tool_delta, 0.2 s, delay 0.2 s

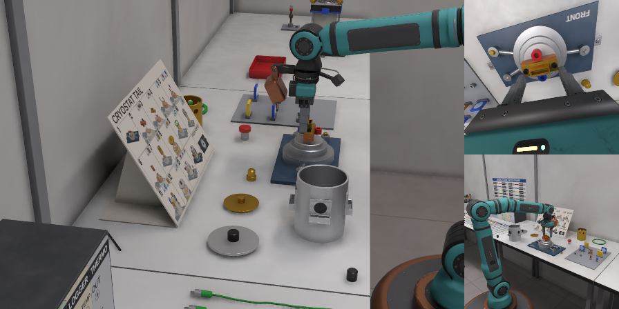R 200 717 1683, 0 100 -1, -18 0 -98, 66. Camera 827, 0 44 90, 100 -1 0

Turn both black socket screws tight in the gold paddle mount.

R524501500500500500500
